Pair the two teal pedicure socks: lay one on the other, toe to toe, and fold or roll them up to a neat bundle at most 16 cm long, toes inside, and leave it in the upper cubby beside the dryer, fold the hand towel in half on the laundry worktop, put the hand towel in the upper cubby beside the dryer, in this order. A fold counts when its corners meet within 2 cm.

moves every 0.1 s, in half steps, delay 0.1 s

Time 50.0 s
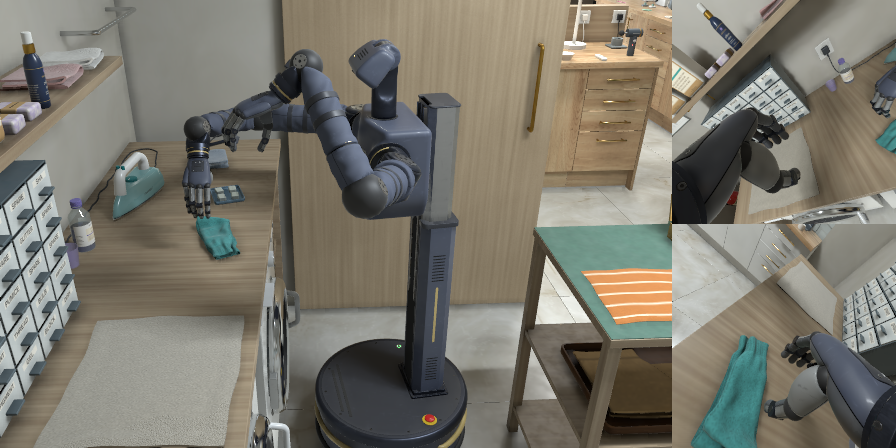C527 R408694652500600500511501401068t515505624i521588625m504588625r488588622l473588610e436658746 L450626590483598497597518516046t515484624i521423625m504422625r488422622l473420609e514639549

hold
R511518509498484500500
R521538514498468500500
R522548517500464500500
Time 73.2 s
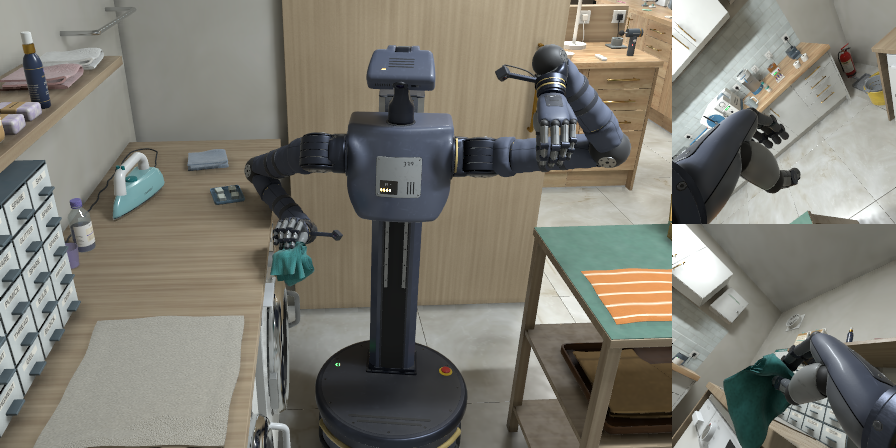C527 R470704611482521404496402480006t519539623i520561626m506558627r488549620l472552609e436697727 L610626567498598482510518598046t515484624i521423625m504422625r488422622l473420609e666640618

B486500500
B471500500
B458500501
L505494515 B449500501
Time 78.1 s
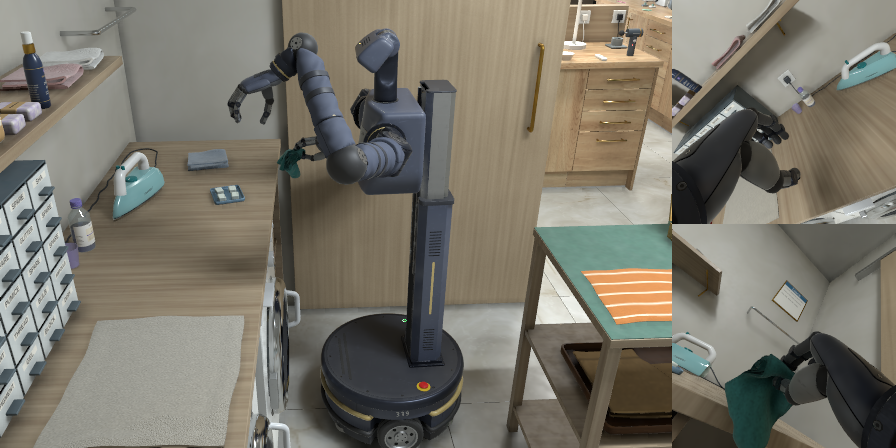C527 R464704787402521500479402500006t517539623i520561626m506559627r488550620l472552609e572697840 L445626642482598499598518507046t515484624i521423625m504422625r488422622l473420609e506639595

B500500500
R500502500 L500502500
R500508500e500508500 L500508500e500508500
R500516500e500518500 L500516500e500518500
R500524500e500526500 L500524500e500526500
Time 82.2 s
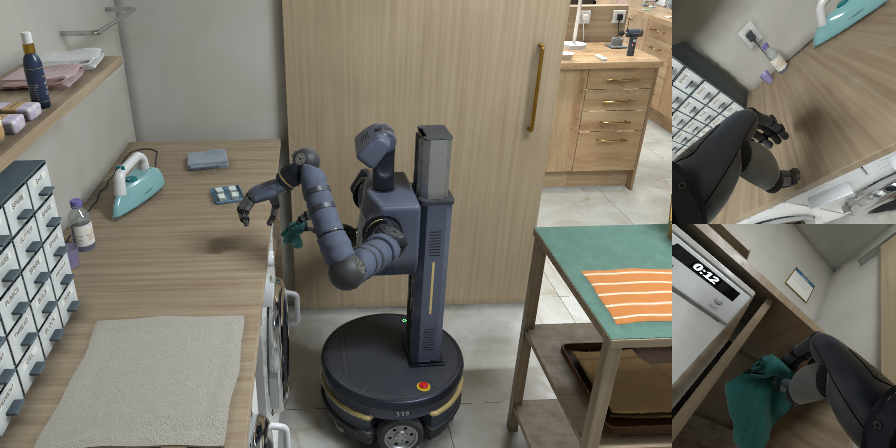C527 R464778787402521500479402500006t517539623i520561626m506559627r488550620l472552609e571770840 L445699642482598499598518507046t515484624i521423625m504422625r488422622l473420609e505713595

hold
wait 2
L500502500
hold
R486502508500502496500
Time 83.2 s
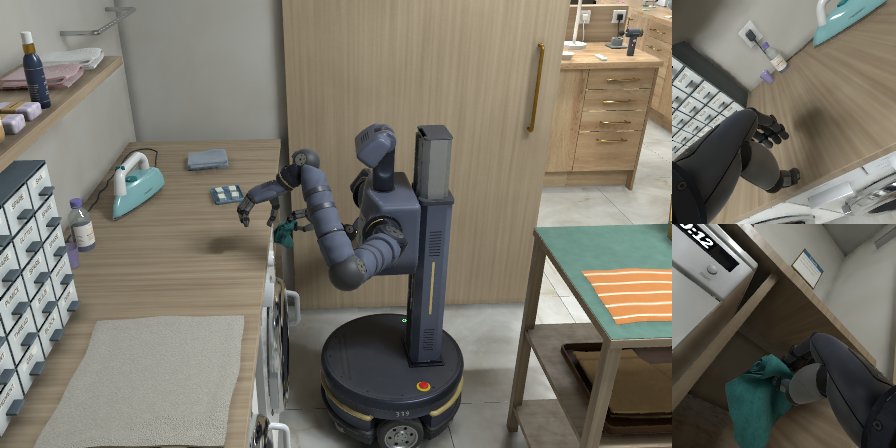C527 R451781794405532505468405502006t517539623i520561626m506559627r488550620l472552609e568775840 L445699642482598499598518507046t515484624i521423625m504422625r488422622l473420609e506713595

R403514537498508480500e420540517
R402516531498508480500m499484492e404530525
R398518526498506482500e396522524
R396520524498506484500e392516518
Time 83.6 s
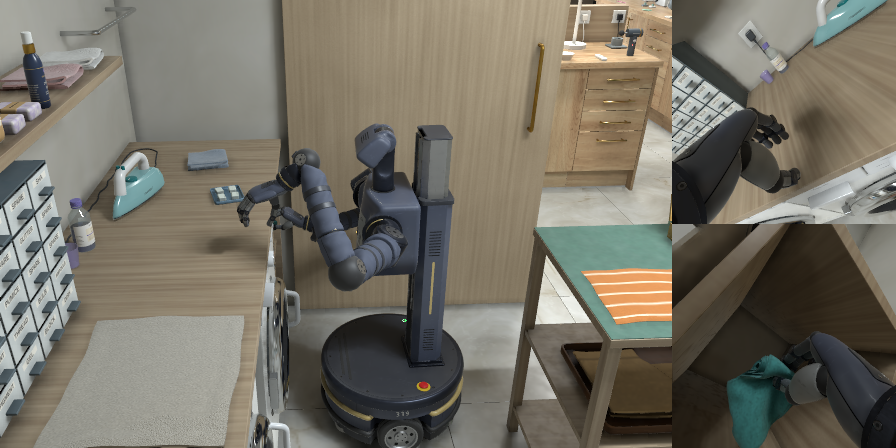C527 R429785801412546509454411505006t517539623i520561626m504558627r488550620l472552609e552784842 L445699642482598499598518507046t515484624i521423625m504422625r488422622l473420609e506713595

R394520520498506484500e392512510
R394520516498506484500e396512502
R394520514498506486500e400512493
R394520514498504488500
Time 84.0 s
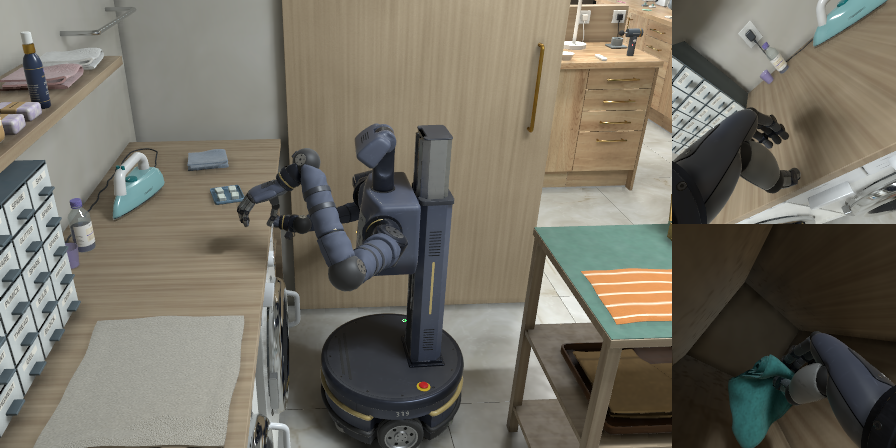C527 R403790806419557512444418509005t517539623i520561626m503557627r488549620l472552609e523788844 L445699642482598499598518507046t515484624i521423625m504422625r488422622l473420609e506713595

R396518514498502490500t504538479i500474489
R398516512500502490500
R398514512500504492500
R394512512498504494500l500499500e412500467
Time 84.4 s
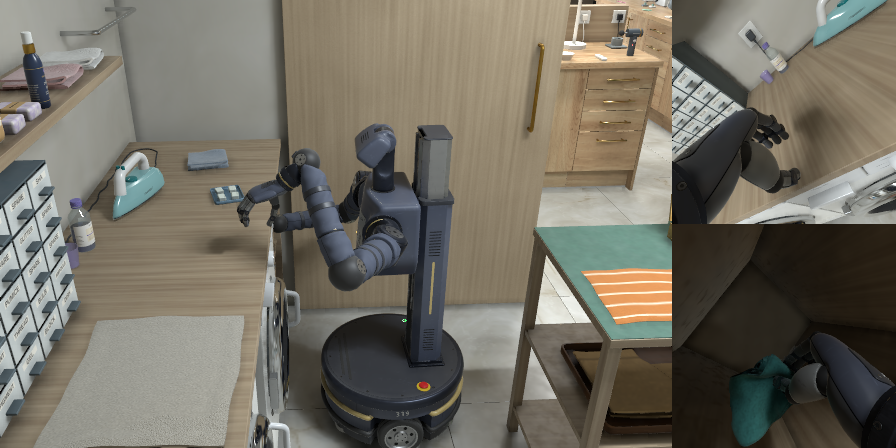C527 R384794808423562513439422510005t517540623i518561626m502557627r488549620l472552609e509790840 L445699642482598499598518507046t515484624i521423625m504422625r488422622l473420609e506713595

R392510510498502494500m502485493
R392506512500502494500
R392508510500502496500i502473488
R394508508498502496500m503485492
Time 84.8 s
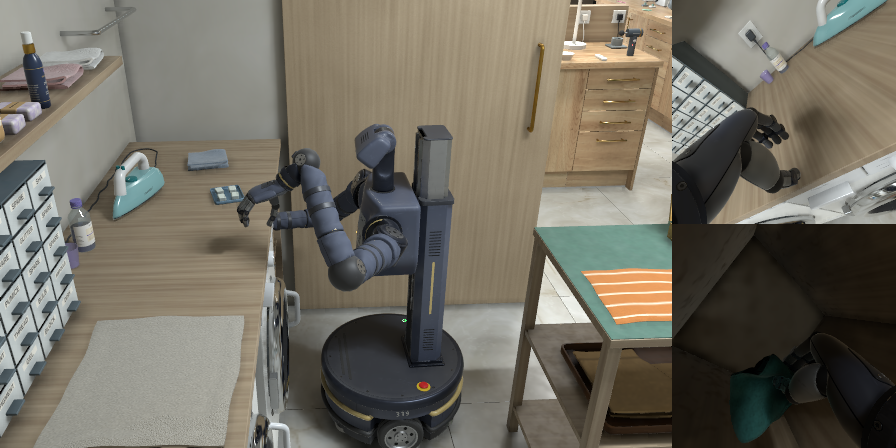C527 R357796811426566514436424512004t518540623i519561626m502557627r488549620l472551609e485789827 L445699642482598499598518507046t515484624i521423625m504422625r488422622l473420609e505713595

R400510509498502496500i501472488
R412508509500502496500
R430512507500502496500t502538478
R450516503500502496500
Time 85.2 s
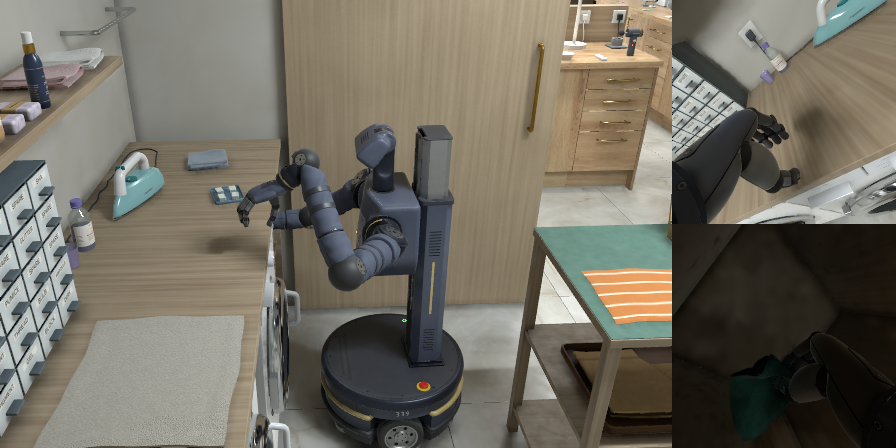C527 R338799813428568514433427513004t519539623i520561626m503557627r488549620l472551609e468783814 L445699642482598499598518507046t515484624i521423625m504422625r488422622l473420609e505713595

R474524500500502496500
R496532498500500496500
R514544498498500496500e510512500
R524550498498500496500
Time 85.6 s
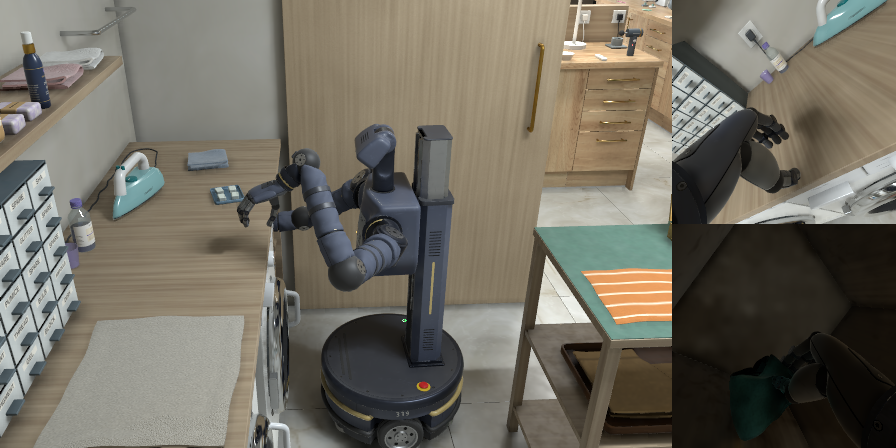C527 R335804812430570514431429514004t519539624i520561626m503557627r488549620l472551609e465782809 L445699642482598499598518507046t515484624i521423625m504422625r488422622l473420609e506713595

R530546496500500494500
R532544494500500494500
R534540495498502494500
R534538493498500494500
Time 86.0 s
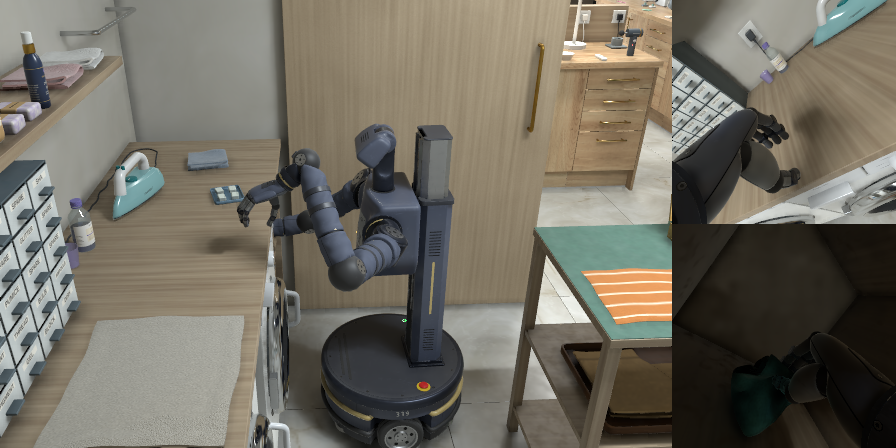C527 R342815812433573513429431514004t519539624i520561626m503557626r488549620l472551609e470786812 L445699642482598499598518507046t515484624i521423625m504422625r488422622l473420609e506713595

R534534495498500494500
R534532495
R534530493500500496500
R534528493
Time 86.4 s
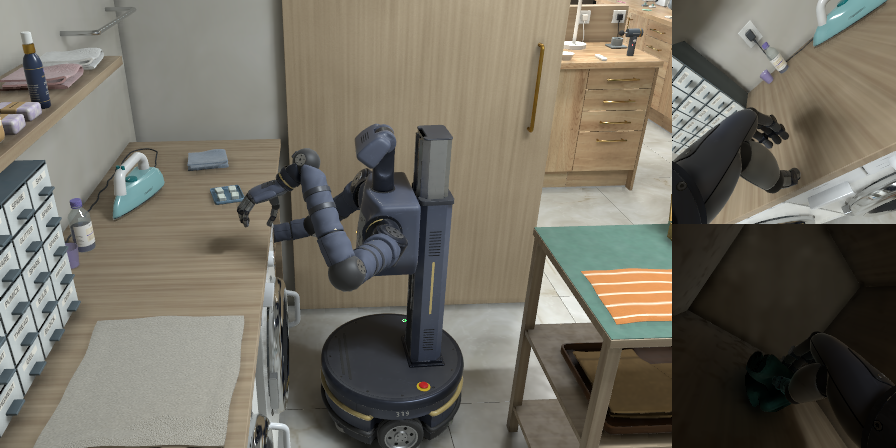C527 R350822810435575513426434515004t519539624i520560626m503557626r488549620l472551609e476791814 L445699642482598499598518507046t515484624i521423625m504422625r488422622l473420609e506713595

R534524495500500498500
R530518496498500498500
R516510498
R504504500500500498500
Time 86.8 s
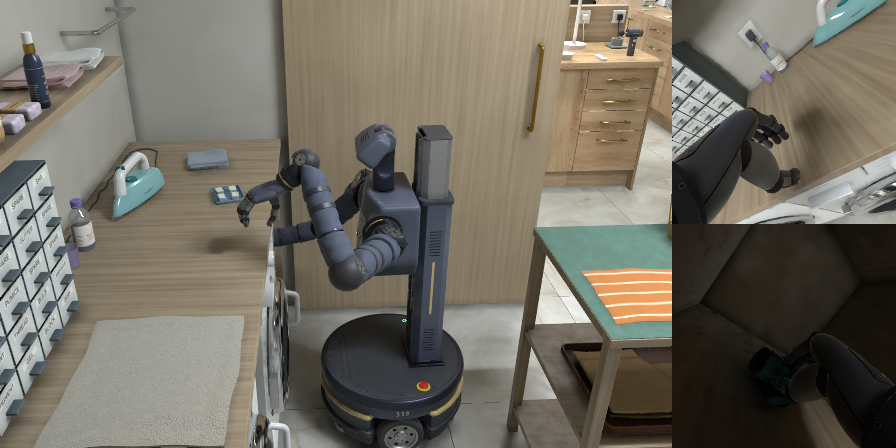C527 R356826809436576512425435515004t519539624i520560626m503557626r488549620l472551609e483795816 L445699642482598499598518507046t515484624i521423625m504422625r488422622l473420609e506713595

hold
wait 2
R500500500t502534482i500477490m502488494r500501500l500502501
Rt498511495i500495497m501504498r499511502l497512503
Rt496479502i499518500m500523500r499530503l498526503
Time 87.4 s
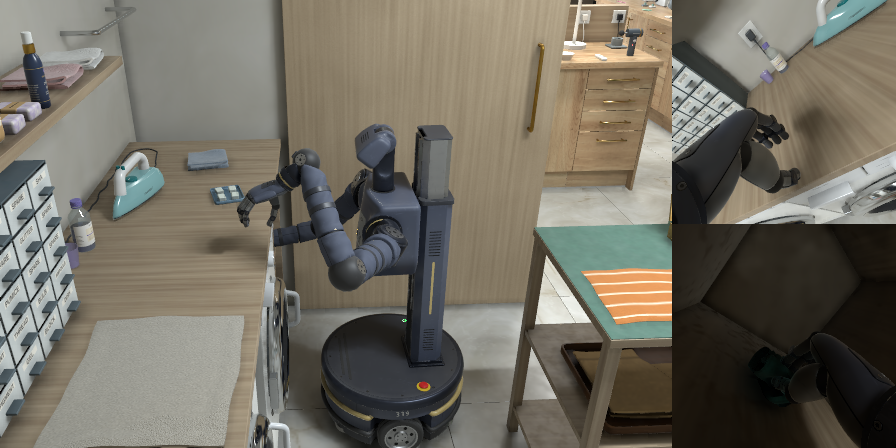C527 R356827809437577513425436515005t519539624i522560626m504557626r488549620l472552609e483795817 L445699642482598499598518507046t515484624i521423625m504422625r488422622l473420609e506713595

Rt495466501i498524500m500528499r500532502l501532499
Rt497464499i499527498m500523499l502521498
Rt499482499i500514499r500512499l502510498
Rt500495499i500505499r500507499l501507498
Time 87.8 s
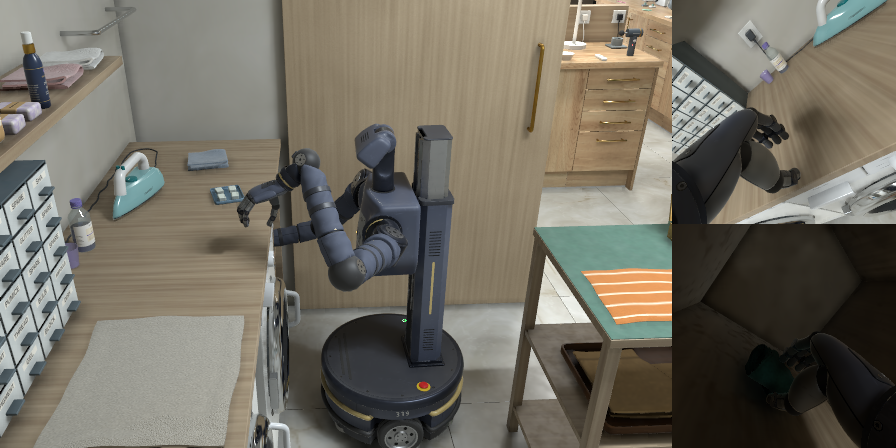C527 R356827809437577513425436515065t515507625i521587625m504587625r488583623l471585610e483795817 L445699642482598499598518507046t515484624i521423625m504422625r488422622l473420609e506713595

Rt501498500i500499500m500501500
Rt500498500
hold
Rt500497500
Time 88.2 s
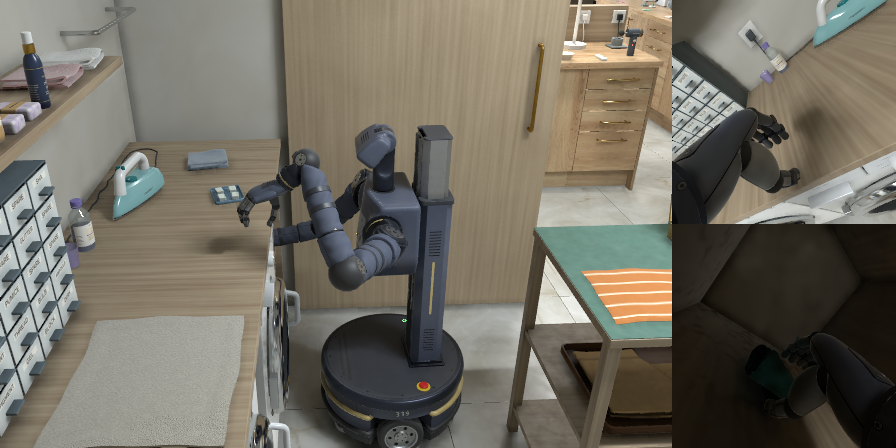C527 R357826809437577512425436515067t515507624i521588625m504589625r488589622l472591609e483795817 L445699642482598499598518507046t515484624i521423625m504422625r488422622l473420609e506713595

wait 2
R502474500t500496499
R506446498500500502500
R510434498500502504500t500499500e505480534
R514440498500502504500t500506500i500495500m500496500r500496500l500496500
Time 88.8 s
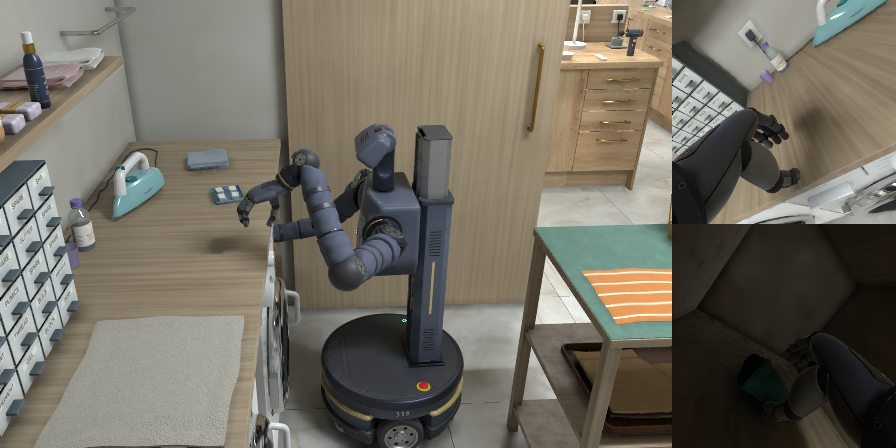C527 R357819809436576513425435515070t515503624i521588625m504589625r488589622l472591609e484793820 L445699642482598499598518507046t515484624i521423625m504422625r488422622l473420609e506713595

R516446498502500504500i500494500m500495500l500495500
R520452496502498504500t500506500m500495500r500495500l500496500
R534456495500498506500t500505500i500497500m500499500
R552458495500498508500t500512500i500494500m500497500
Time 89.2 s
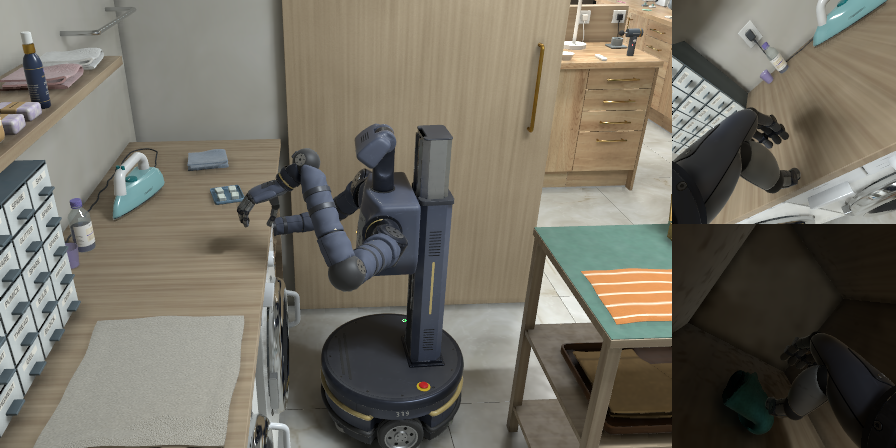C527 R362807808434574513428433515058t515510624i521583625m504583625r488584622l472585609e486790826 L445699642482598499598518507046t515484624i521423625m504422625r488422622l473420609e506713595

R574464493502498510500t500501500i500500501m500499500e559500541
R588466489504498512500i500502500
R596470487504496512500
R598474487502496512500
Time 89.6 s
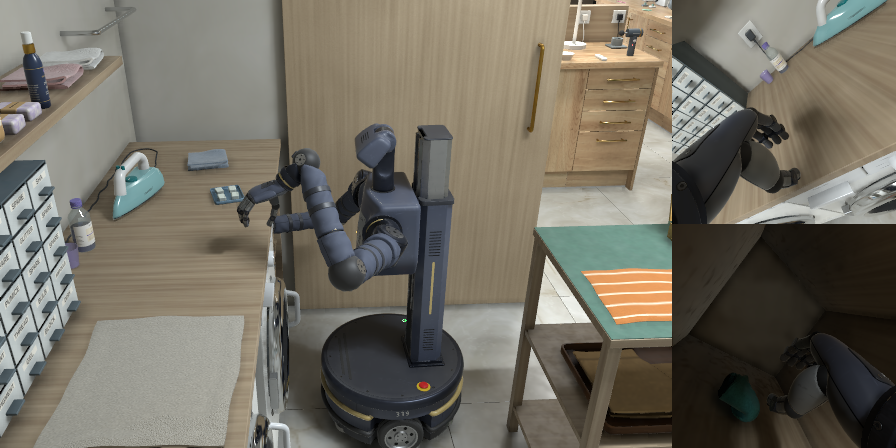C527 R378799806428568513433427512054t515513624i521582625m504582625r488583622l472585609e498791835 L445699642482598499598518507046t515484624i521423625m504422625r488422622l473420609e506713595

R600476487502496512500e584494533
R602478486502496514500e584488531
R602480486502496514500
R600482483502496514500
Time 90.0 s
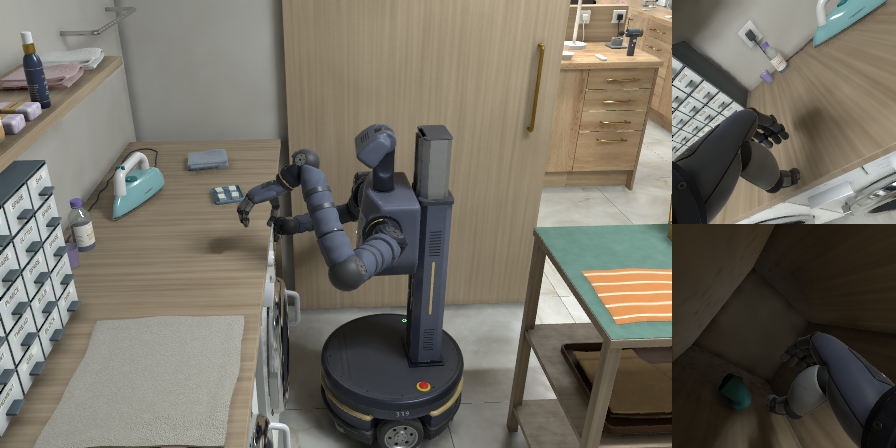C527 R401794803421560512440420509056t515512624i521582625m504582625r488583622l472585609e517789842 L445699642482598499598518507046t515484624i521423625m504422625r488422622l473420609e506713595

R598482481502496516500
R598482479502494516500e594490499
R598484479502494518500e594484495
R598486477502494518500e596484487
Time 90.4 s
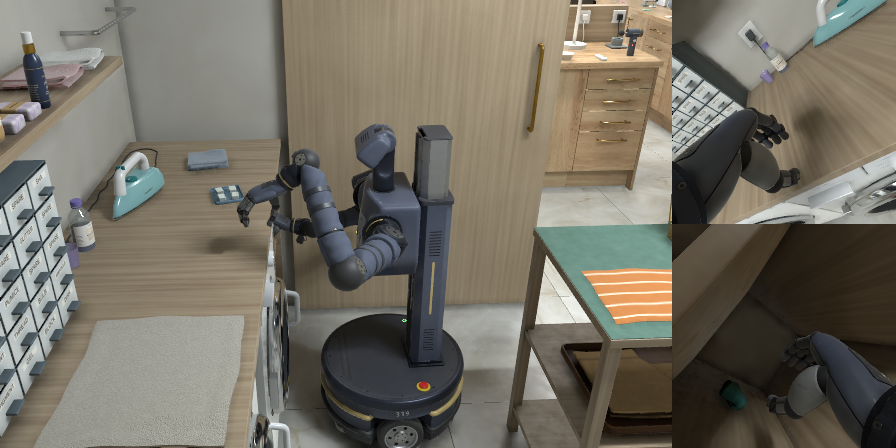C527 R425788798413549509451413506056t515512624i521582625m504582625r488583622l472585609e542786843 L445699642482598499598518507046t515484624i521423625m504422625r488422622l473420609e506713595

R598486475502494520500e596482481
R596488473502494522500e590474483
R596490471502494522500e578464489
R598492469502494522500e562456497
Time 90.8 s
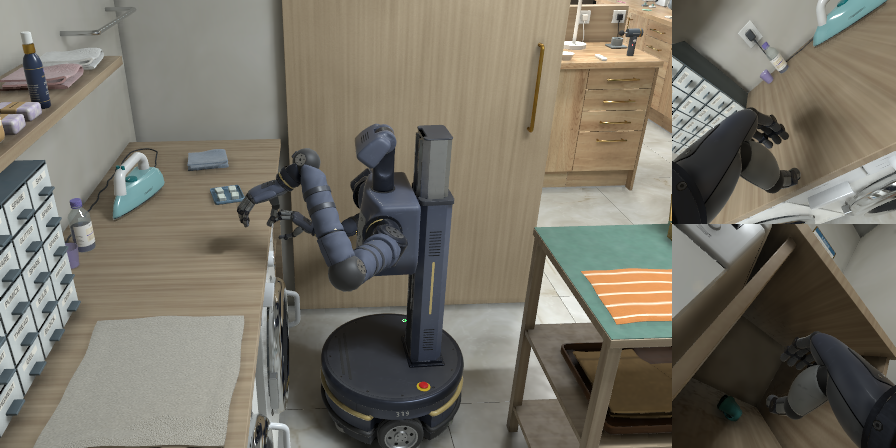C527 R444785793407537506463407503056t515512624i521582625m504582625r488583622l472585609e557782841 L445699642482598499598518507046t515484624i521423625m504422625r488422622l473420609e506713595

R598494467502492522500
R590496467502490522500
R556498479500494516500
R520502492500498506500
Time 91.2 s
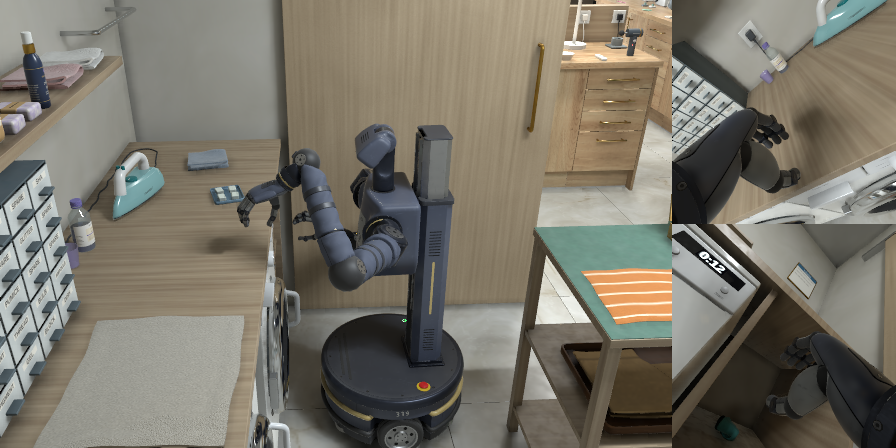C527 R463783787402522501478402500056t515512624i521582625m504582625r488583622l472585609e568773841 L445699642482598499598518507046t515484624i521423625m504422625r488422622l473420609e506713595

hold
hold
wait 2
R500498500 L500498500
R500494500 L500494500
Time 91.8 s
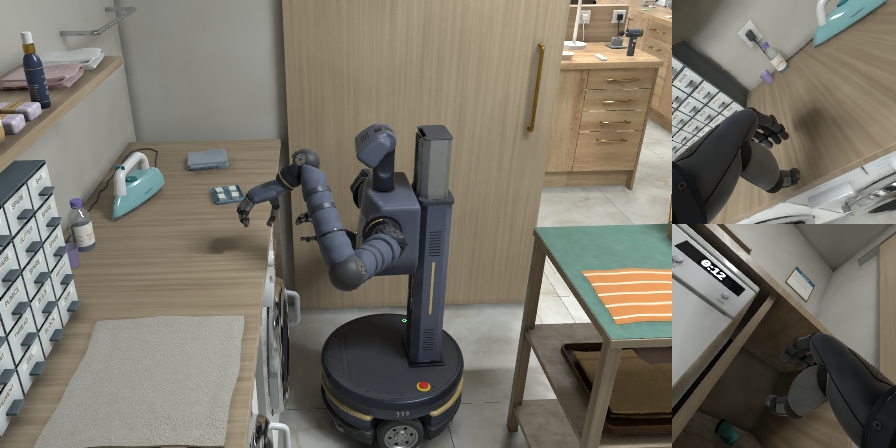C527 R464783786402521501479402500056t515512624i521582625m504582625r488583622l472585609e569772841 L445699642482598499598518507046t515484624i521423625m504422625r488422622l473420609e506713595

R500488500e500486500 L500488502e500486500
R500480500e500478500 L500480502e502478498
R500474500e500472500 L502474500e502472498
R500470500e500468500 L502470498e502470500
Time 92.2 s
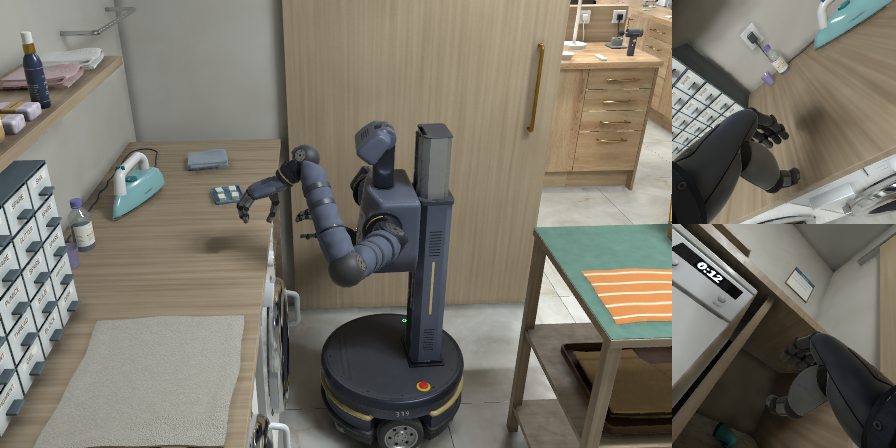C527 R464779786402521501479402500056t515512624i521582625m504582625r488583622l472585609e569769841 L445696642482598499598518507046t515484624i521423625m504422625r488422622l473420609e505710595

R500464500e500462500 L500464500e500462500
R500458500e502458500 L500458500e500458500
R500452500e502454502 L500450500e498454502
R500446500e502452502 L500446500e496452504
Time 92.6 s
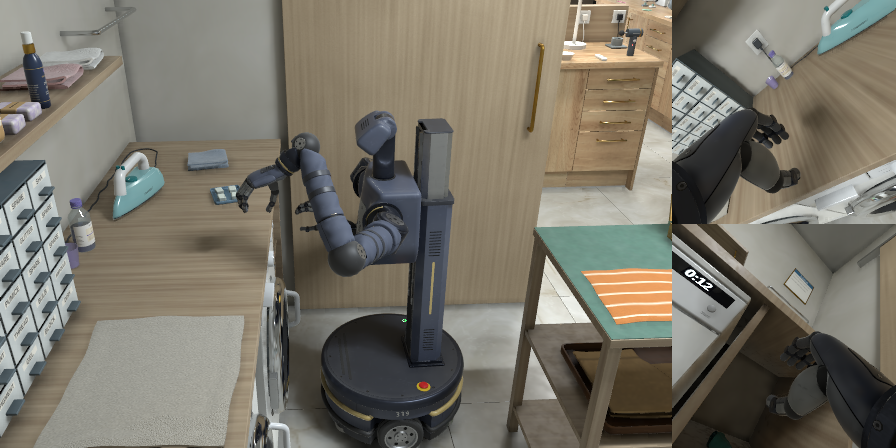C527 R464771786402521501479402500056t515512624i521582625m504582625r488583622l472585609e569761841 L445687642482598499598518507046t515484624i521423625m504422625r488422622l473420609e506702595

R500450500e500454502 L500450500e498454502
R500456500e500456502 L500454500e500456502
R500458500e500458500 L500458500e500458500
R500456500e502456500 L500456502e500456500
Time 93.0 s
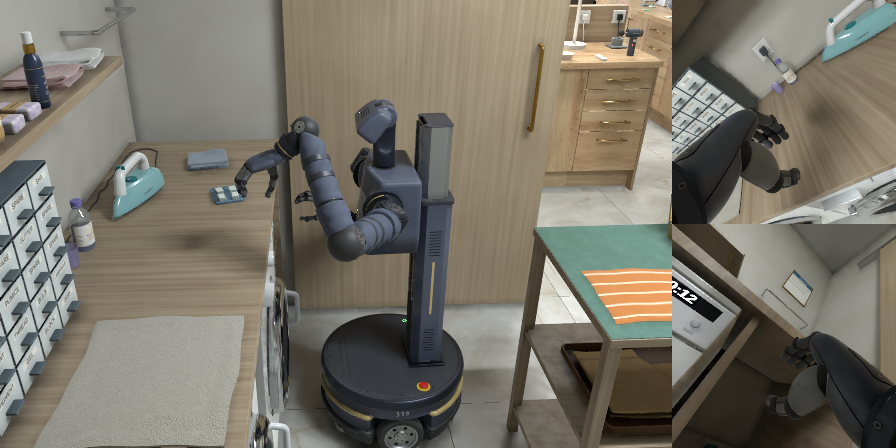C527 R464759786402521501479402500056t515512624i521582625m504582625r488583622l472585609e569749842 L445675642482598499598518507046t515484624i521423625m504422625r488422622l473420609e505690595

R500456502e500456500 L500456502e500456500
R500458502e500456500 L500458500e500458500
R500458500e500456500 L500458500e500458500
R500456498e500456500 L500456500e500456500
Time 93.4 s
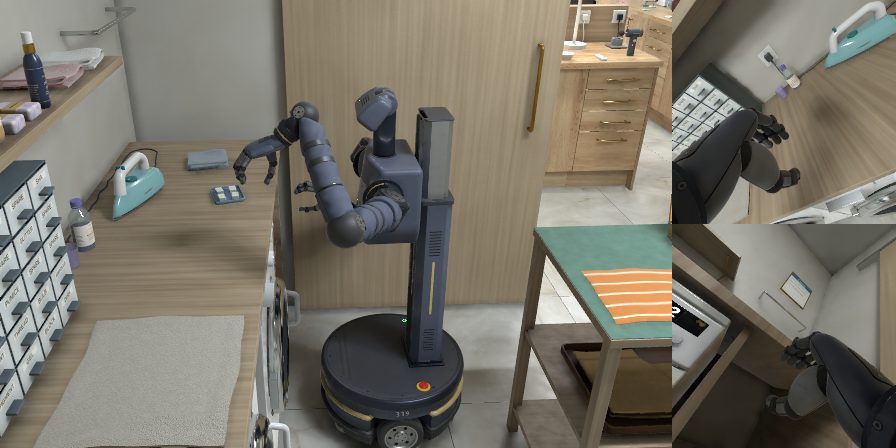C527 R464750786402521501479402500056t515512624i521582625m504582625r488583622l472585609e569741842 L445667642482598499598518507046t515484624i521423625m504422625r488422622l473420609e505682595

R500454500e500456500 L500454500e500456500
R500458500e500458500 L500458500e502458500
R500458500e500458500 L500458500e500458500
R500458500e500458500 L500458500e500458500
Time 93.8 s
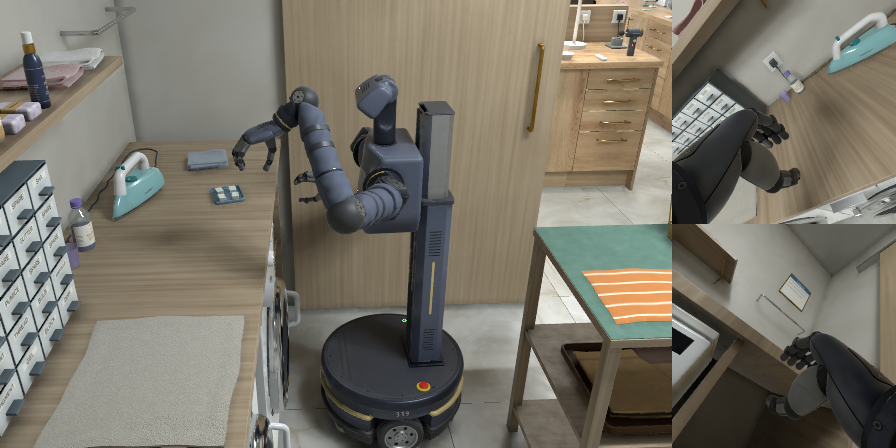C527 R464741786402521501479402500056t515512624i521582625m504582625r488583622l472585609e569732842 L445657642482598499598518507046t515484624i521423625m504422625r488422622l473420609e505673595

R500456500e502456500 L500456500e500456500
R500458500e500456500 L500458500e502458500
R500456500e500456500 L500456500e500456500
R500454500e500456500 L500454500e500456500
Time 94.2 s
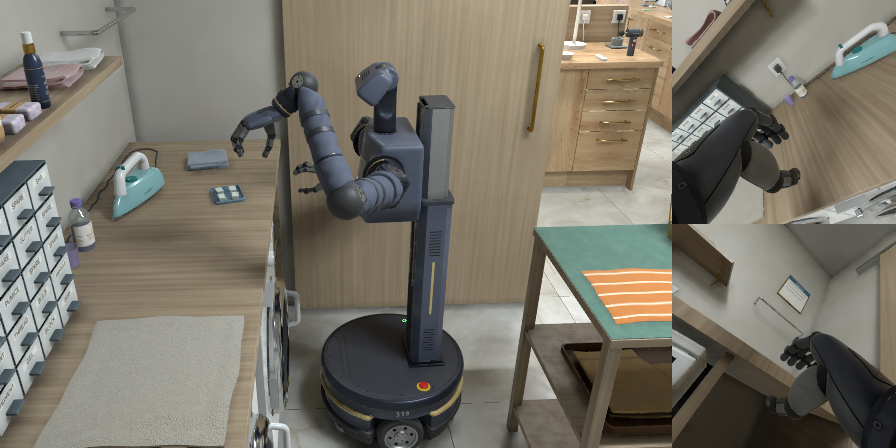C527 R464730786402521501479402500056t515512624i521582625m504582625r488583622l472585609e569720842 L445646642482598499598518507046t515484624i521423625m504422625r488422622l473420609e505661595

R500456500e500456500 L500456500e500456500
R500458500e500456500 L500458500e500458500
R500456500e500456500 L500456500e500456500
R500454500e500456500 L500454500e500456500
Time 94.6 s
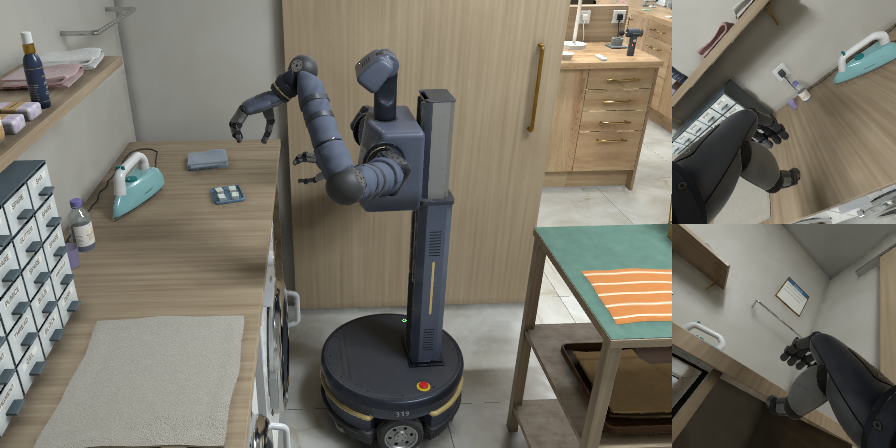C527 R464721786402521501479402500056t515512624i521582625m504582625r488583622l472585609e569713842 L445638642482598499598518507046t515484624i521423625m504422625r488422622l473420609e505653595

R500456500e500456500 L502456500e500456500
R500456500e500456500 L502456500e500456500
R502458500e500456500 L500458500e502456500
R502458500e500456500 L500458500e500458500
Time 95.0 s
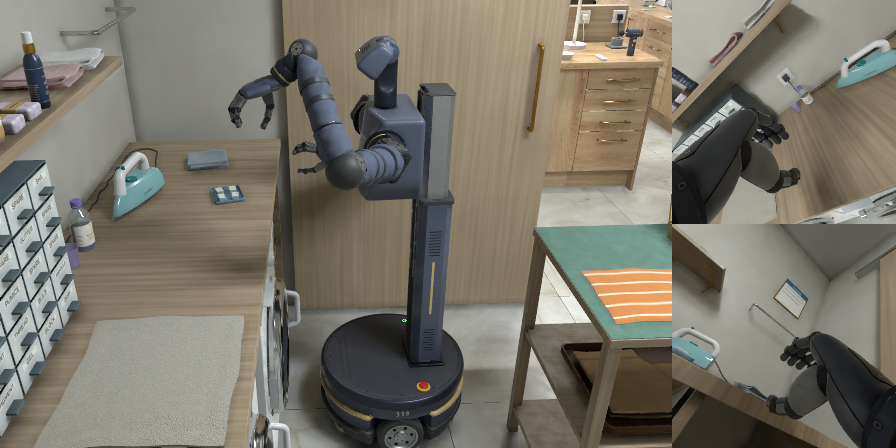C527 R464710786402521501479402500056t515512624i521582625m504582625r488583622l472585609e569700842 L445627642482598499598518507046t515484624i521423625m504422625r488422622l473420609e505641595

R500456500e500456500 L500456500e500456500
R500456500e500456500 L500456502e500454500
R500456500e500456500 L500456500e500456500
R500456500e500456500 L500456500e500456500
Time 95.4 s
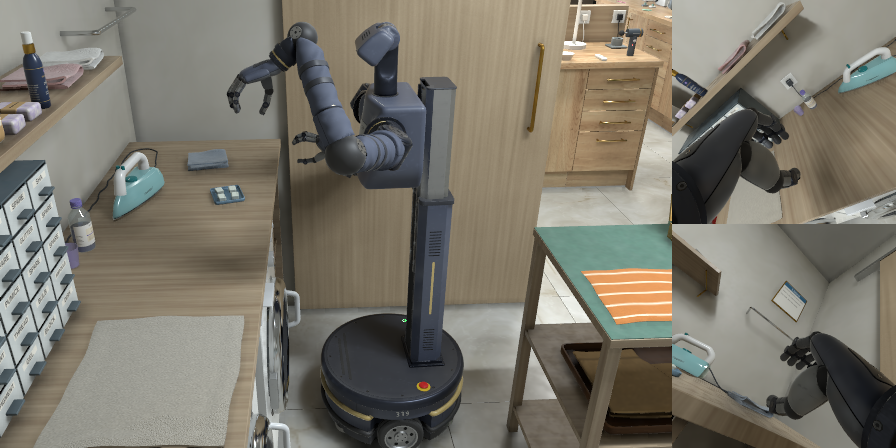C527 R464702786402521501479402500056t515512624i521582625m504582625r488583622l472585609e569693842 L445618642482598499598518507046t515484624i521423625m504422625r488422622l473420609e505634595

R500456500e500456500 L500456500e500456500
R500456500e500456500 L500456500e500456500
R500456500e500456500 L500456500e500456500
R500458500e500458500 L500458500e502458500
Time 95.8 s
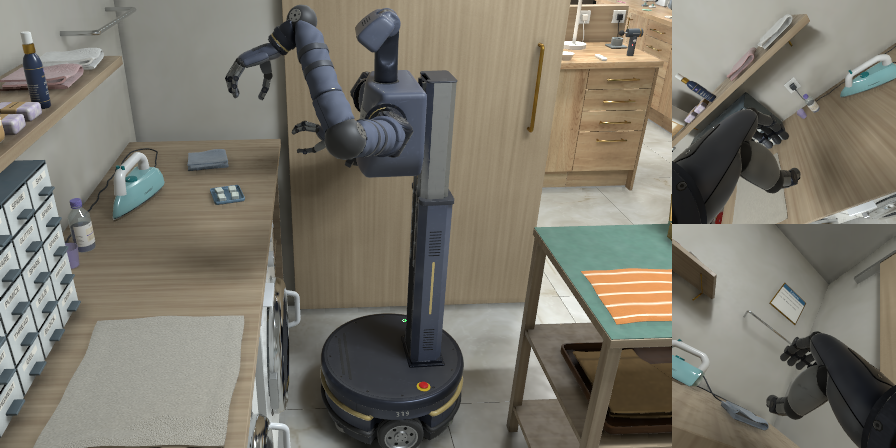C527 R464691786402521501479402500056t515512624i521582625m504582625r488583622l472585609e569681842 L445607642482598499598518507046t515484624i521423625m504422625r488422622l473420609e505622595

R500464500e500462498 L500464500e502462498
R500470500e500464498 L500470500e504466496
R500476500e500472498 L500476500e504472498
R500482500e500482500 L500484500e502482498
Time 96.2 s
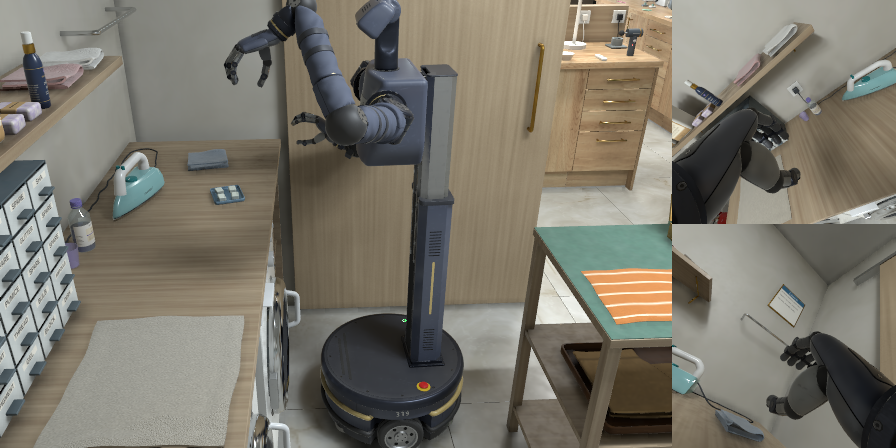C527 R464684786402521501479402500056t515512624i521582625m504582625r488583622l472585609e569673841 L445601642482598499598518507046t515484624i521423625m504422625r488422622l473420609e506614595

R500490500e500490500 L500490500e500490500
Re500496500 L500494500
R500498500
hold
hold
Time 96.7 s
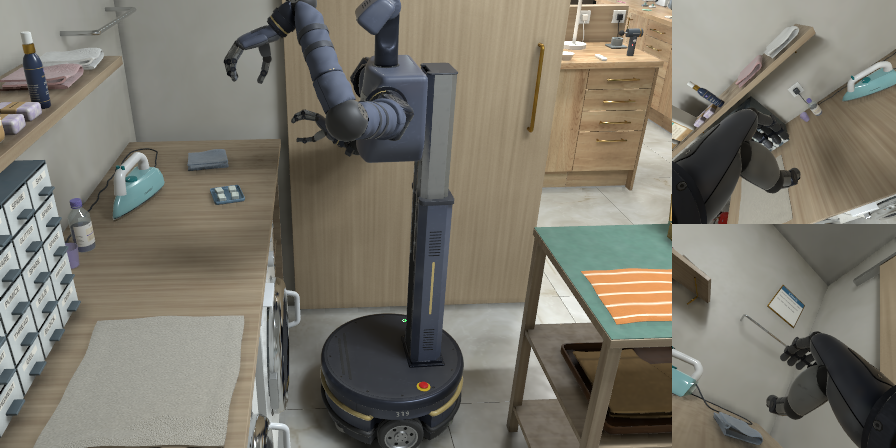C527 R464683786402521501479402500056t515512624i521582625m504582625r488583622l472585609e569672841 L445600642482598499598518507046t515484624i521423625m504422625r488422622l473420609e506613595

hold
B500500502
B500500507
B500500514
B500500522
